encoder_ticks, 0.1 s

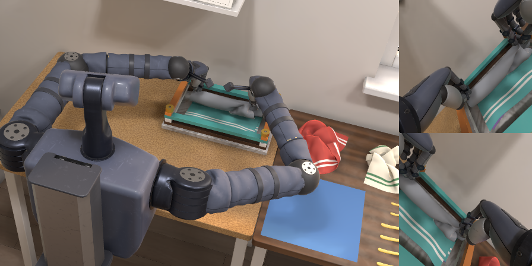R joints 73 54 -65 94 -124 57 -152, 667 -276 895, 22 0 -98, 95 22 22, 0, tips 15 33 122, 21 45 124, 5 44 124, -13 47 122, -28 49 110. L joints 92 5 -92 75 47 -66 65, 664 -89 894, 22 0 -98, -95 24 -21, 0, tips 14 -40 122, 21 -46 124, 2 -46 125, -13 -47 122, -28 -49 110. Torso joints 560. Base. Camera -839 -427 2144, 71 15 -69, 28 -96 8
2875,2661,1307,3118,640,2702,323,0,15,33,122,21,45,124,5,44,124,-13,47,122,-28,49,110,3092,2108,1001,2902,2585,1301,2790,0,14,-40,122,21,-46,124,2,-46,125,-13,-47,122,-28,-49,110,560,0,0,2048

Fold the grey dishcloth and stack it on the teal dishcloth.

2875,2661,1303,3117,656,2718,319,0,18,60,111,18,29,116,5,38,119,-13,47,122,-28,49,110,3087,2107,1004,2902,2603,1292,2782,0,19,-64,110,19,-29,116,5,-38,120,-13,-47,122,-28,-49,110,560,0,0,2048
